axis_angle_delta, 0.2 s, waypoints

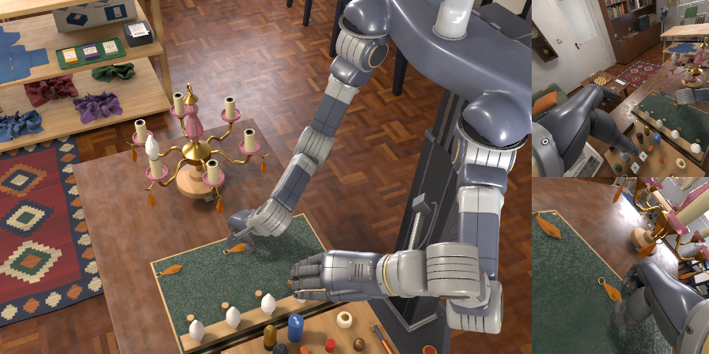R 466 -109 19, 0 0 -100, 17 -99 0, 19, tips 17 23 106, 17 70 107, 7 44 74, -10 41 66, -21 39 60. L 486 310 432, -7 -42 -91, -85 50 -16, 96, tips 15 12 123, 21 -106 124, 4 -106 125, -13 -107 122, -28 -104 102. Base. Camera 830 738 1217, -32 -62 -72, -89 45 0

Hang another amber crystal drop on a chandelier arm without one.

right position: 0.0 0.2 -1.2; rotation: -0.45 -0.54 -0.72 0.5; gripper: 1.9; thumb: 0.0 0.0 0.0; index: 0.0 0.0 0.0; middle: 0.0 0.0 -0.1; ring: -0.1 0.0 0.0; little: 0.0 0.0 0.0
left position: 0.0 0.0 0.0
base: 0.0 0.0 0.0
